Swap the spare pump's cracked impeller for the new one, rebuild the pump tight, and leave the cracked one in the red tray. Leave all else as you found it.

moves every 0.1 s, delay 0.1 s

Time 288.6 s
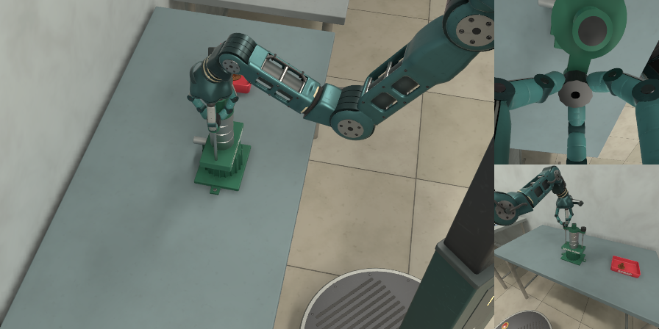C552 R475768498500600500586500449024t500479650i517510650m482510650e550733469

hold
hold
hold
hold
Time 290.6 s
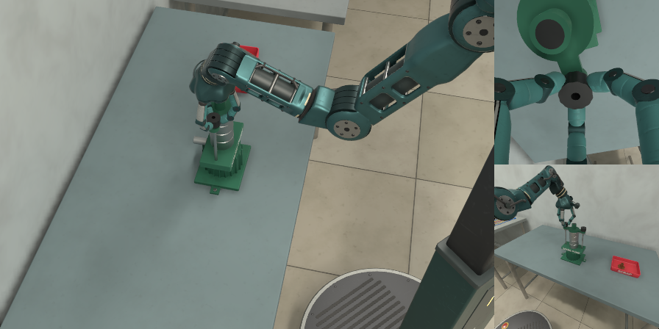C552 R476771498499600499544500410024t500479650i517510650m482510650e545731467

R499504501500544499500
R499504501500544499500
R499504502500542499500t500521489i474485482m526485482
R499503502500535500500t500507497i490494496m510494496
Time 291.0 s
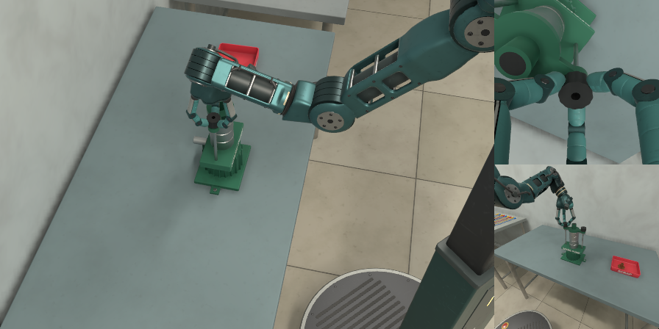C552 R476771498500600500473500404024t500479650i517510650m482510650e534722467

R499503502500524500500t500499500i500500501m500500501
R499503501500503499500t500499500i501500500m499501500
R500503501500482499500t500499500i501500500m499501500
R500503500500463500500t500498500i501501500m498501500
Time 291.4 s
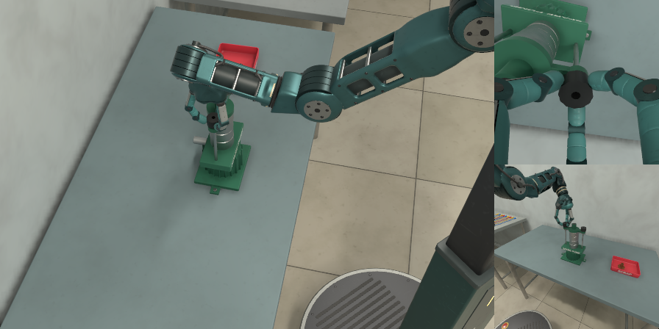C552 R476771498500600500455500411029t500477650i519511651m481511651e533721468

R500501500500451500500t500495500i505503500m495503500
R500499501500446500500t500492501i507504501m494504501
R501498502500445501500t500492502i509505501m494503502
R501499501500445501500t500496501i505503501
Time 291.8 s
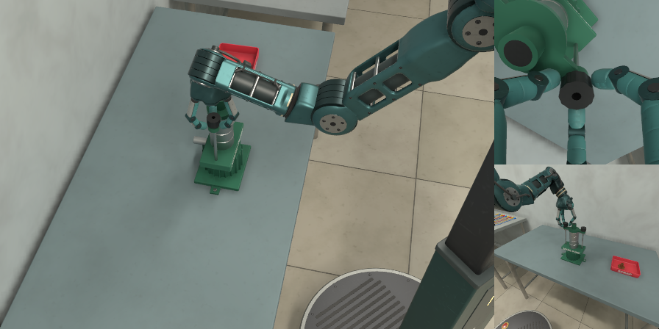C552 R476772498501600499515499401038t500472651i523513651m477513651e541728466

R501499501500447501500t500500501i499499501m500500501
R500499501501457501500t500508500i492495500m506496500
R500499501501471500500t500511500i490494500m510494500
R501500500500495500500t500511500i490494500m509495500
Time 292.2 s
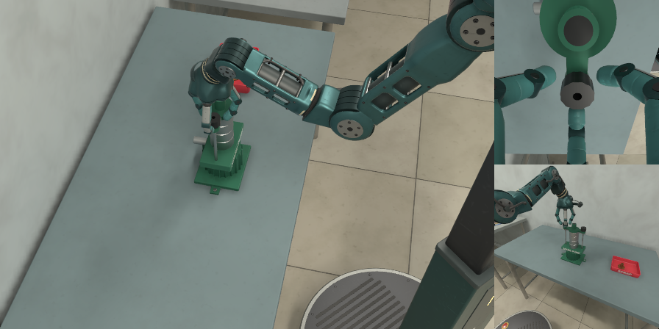C552 R476771498500600500579500438042t500470652i525515652m475514652e550733468

R500501500499518500500t500503499i495497498m505497498
R500501500500537500500t500510495i484491491m517490490
R500502500500549499500t500519489i474485482m527484481
R499501500500554500500t500525486i469482477m533481476
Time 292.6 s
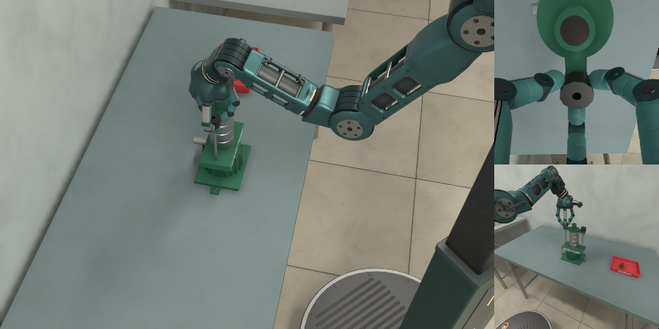C552 R476771498500600500558500419027t500478651i518511651m481511652e546731467

R499501500500555500500t500526484i466481474m535480473
R499500500500555500500t500527483i465480472m536479471
R499500501500553500500t500521489i472484481m528484481
R499500501500543499500t500507497i490494495m511494495
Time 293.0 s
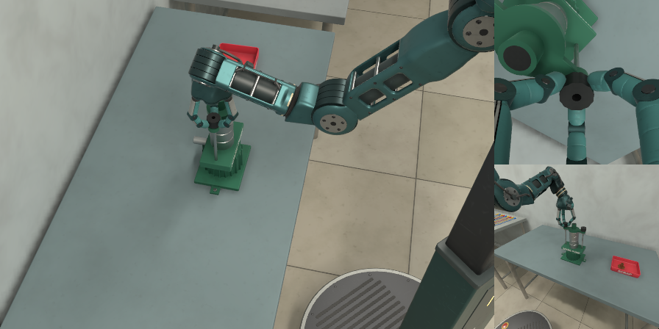C552 R476772498499600499480499402025t500480650i518510651m482511651e535723467

R499500501500530499500t500499500i500500501m499500500
R499500500500506500500t500498500i501500500
R499501500500482500500t500498500i501501500m499501500
R499501500499462500500t500498500i501501499m498501500
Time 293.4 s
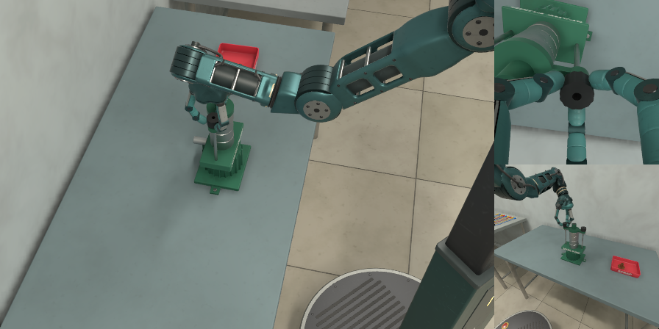C552 R476772498500600500454500411030t500477651i520512652m480512652e533721468

R500500500499450500500t500494500i505503500m494503500
R501500500500446500500t500492501i507504500m493504500
R501500501500446501500m494503501
R501499501500446501500t500497501i504502501
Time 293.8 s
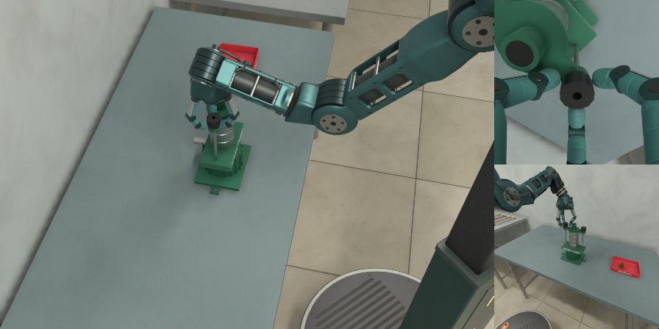C552 R476772498501600499515499401039t500472651i524514651m476514652e541728466

R501499501500447501500t500501501i499499501m501499501
R500499501501457501500t500507501i493496501m507496500
R500500501501471500500t500511500i490494500m510494500
R500501500500494500500t500511500i490494500m510494500
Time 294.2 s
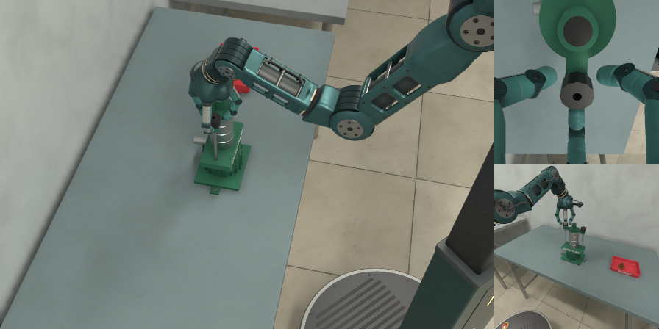C552 R476771498500600500581500442039t500472653i524514653m476514653e550733468

R500501500500518500500t500508497i489494495m511494495
R500501500500537500500t500516491i478487486m524486485
R500501500500549500500t500525484i467481474m534480473
R500500500500554500500t500527484i467481474m535480473
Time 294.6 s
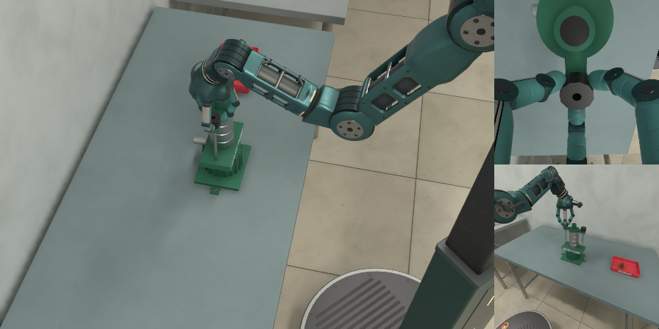C552 R476772498500600500558500419025t500480651i518510651m481511652e546731467

R499500500500555500500t500527483i466480472m536479471
R499500500500555500500t500527483
R499500500500553500500t500521488i472484481m529483480
R499500500500543499500t500507497i490494495m511494495
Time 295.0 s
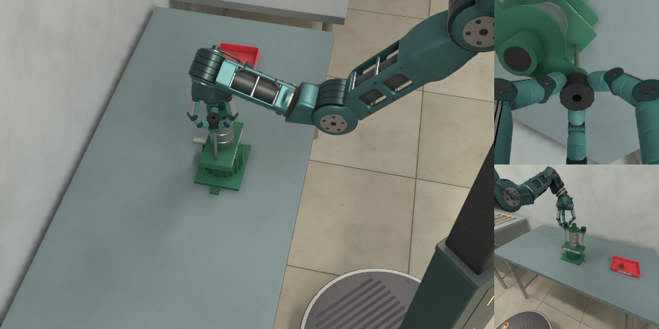C552 R476772498499600500480500402024t500480650i518510651m482511651e535723467

R499500501500529499500t500499500i500500501m500500501
R499500500500506500500t500499500i501500500m499501500
R499500499499483500500t500498500i501500500m499501500
R499501499499463500500t500498500i501501499m498501499
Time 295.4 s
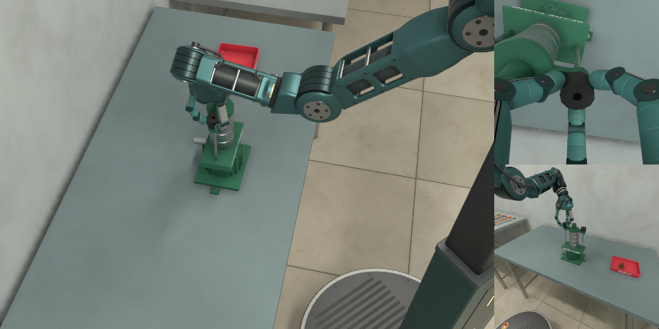C552 R476772498500600500454500411029t500478651i520511652m480511652e533721468

R499500500500450500500t500495500i505503500m494503500
R500500500500445500500t500491501i508504500m493504500
R501500501500445500500t500491501i508505501
R501500501500446501500t500495501i504503501
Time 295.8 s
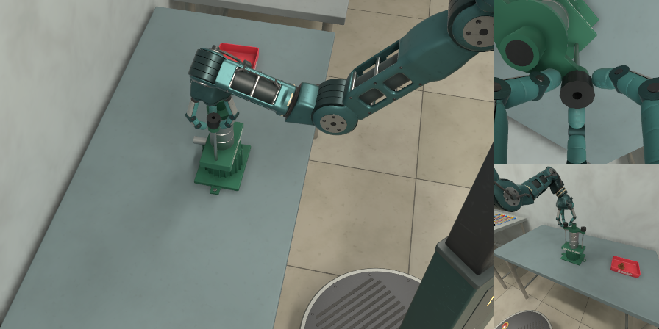C552 R476772498501600500526499403042t500471652i525515652m475515652e544730466

R501499501500448501500t500502501i498499501m502499501
R501499501500457501500t500509500i492495500m507496500
R500500501500471500500t500512500i489494500m509495500
R500500500500494500500t500507500i495497500m505497500
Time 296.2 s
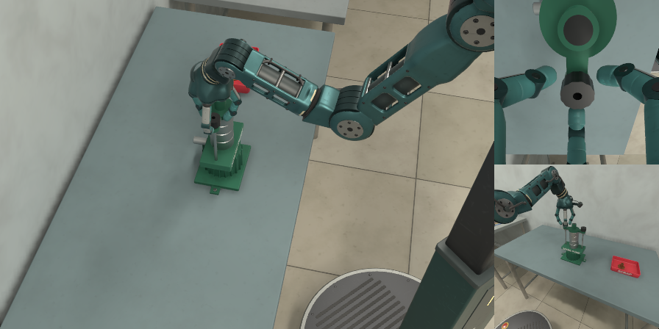C552 R476771498500600500581500442038t500473652i524514653m477513652e550733468

R500500500500518500500t500508497i489493495m511494496
R500500500500537500500t500517491i477487486m524486486
R500500500500549500500t500522488i472484481m529483481
R500500500500554500500t500523487i470483479m531482478
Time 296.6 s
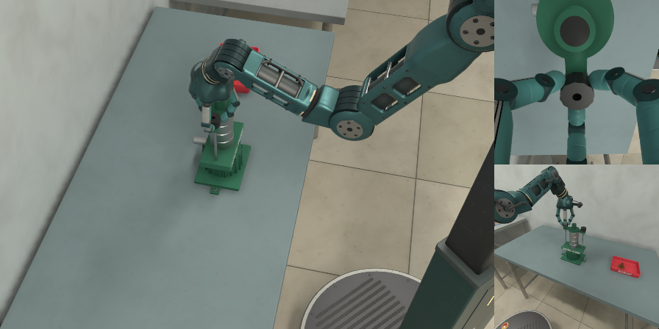C552 R476772498500600499558500419026t500479651i519511652m481511652e546731467

R500499500500555500500t500525485i467481475m534481474
R499499500500555499500t500528483i464479472m536479471
R499499500500553499500t500521488i472484480m529483480
R499498500501543500500t500507497i489494495m511494495
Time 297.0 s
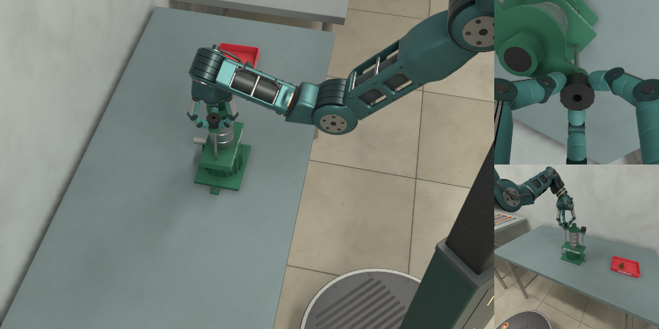C552 R476772498500600499480499402025t500480651i518511651m481511651e535723467

R499498500501531500500t500499500i501500500m499500500
R499499501500517500500t500499500m499501500
R499499501t500499500i501501500m498501500
Rt500498500i501501500m498501500
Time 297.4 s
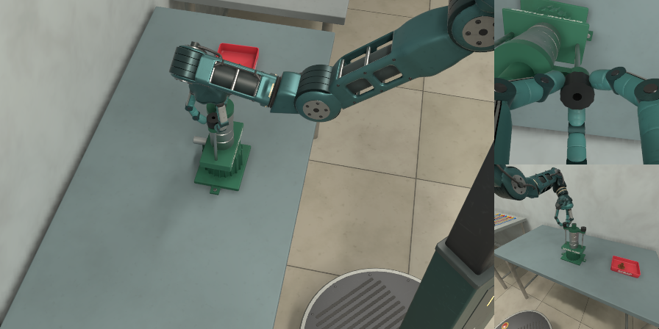C552 R476772498500600501444500417030t500478651i521512652m480512652e530719469

Rt500494500i504503500m495503500
Rt500491501i507504500m494503501
Rm495503501
hold
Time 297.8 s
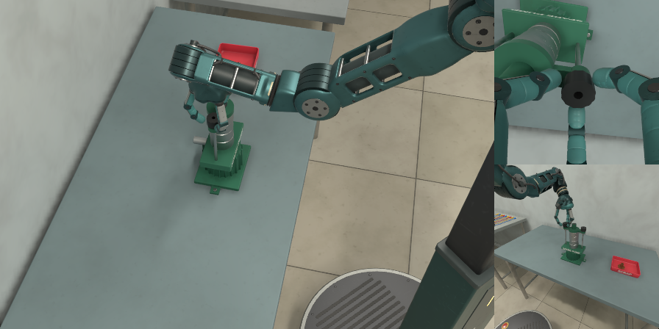C552 R476771498500600500445500417042t500471652i526515652m475514652e530719469

R501500500500497500500i501501500m498501500
R501500499500487500500
R500500499500474500500
R500500499500459500500
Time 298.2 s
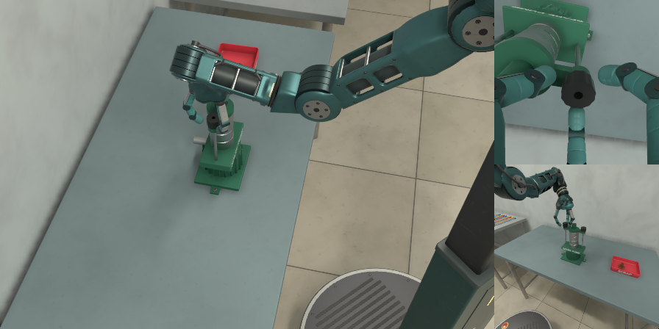C552 R476771498500600500456500410047t500469652i528516652m473516652e533722467

R500500500500449500500
R501501501500446500500t500498501
R501500502500446500500
R501500501500445500500
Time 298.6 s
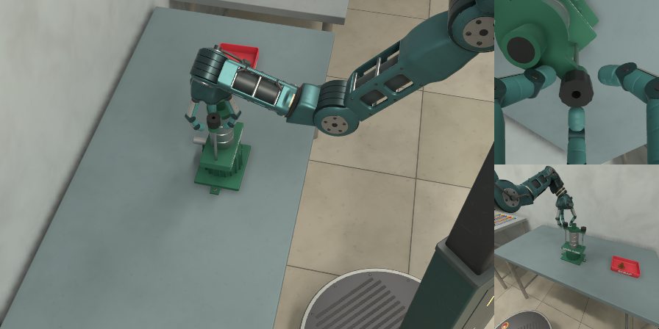C552 R476771498500600500529500404048t500468652i528516652m472516652e544730466

R500499500500449500500t500504500i497499500m503498500
R500499500500459501500t500510499i493496500m508495500
R500499501500475501500t500513499i490494500m510494500
R501501501500499500500t500510500i490494500m510495500
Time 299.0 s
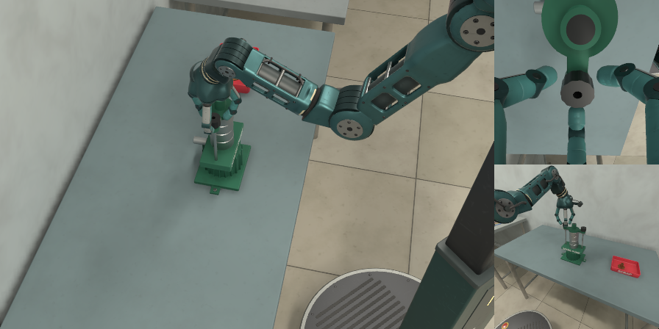C552 R476771498500600500580500440042t500471653i526515652m475515652e549733468

R501501500500522500500t500504500i496498500m504497500
R501501500500540500500i498499499m503498498
R500502500499551499500t500514493i483490490m519489489
R500502500500555499500t500525486i470483480m531482479
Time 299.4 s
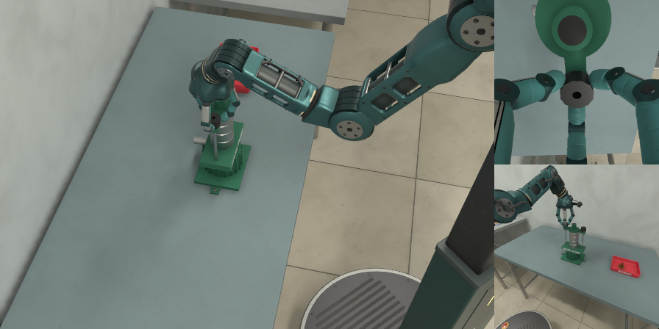C552 R476771498500600500563500422029t500478653i520511653m480512653e548732467

R500501500500555499500t500531481i464479472m537478471
R500501500500555500500t500531480i464479471m538478469
R499501500501551500500t500521489i475485484m527484483
R499500500501541500500t500505498i494496497m507496497
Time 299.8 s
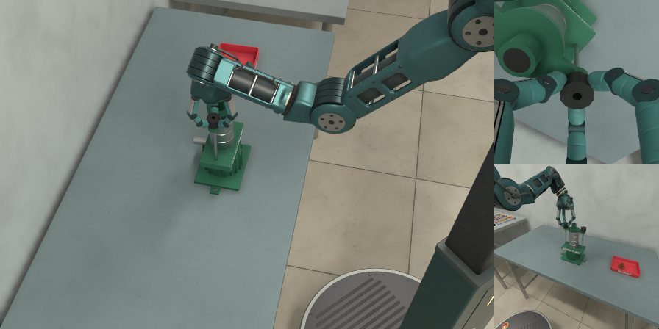C552 R476772498500600499477499403024t500481651i518510651m482511652e534723467

R499500500500525500500t500499500i501500500m499500500
R499501500499501500500t500498500i501501500m499501500
R499501500499478500500t500498500i501501500m498501500
R500500499500459500500t500498500i501501500m498501500
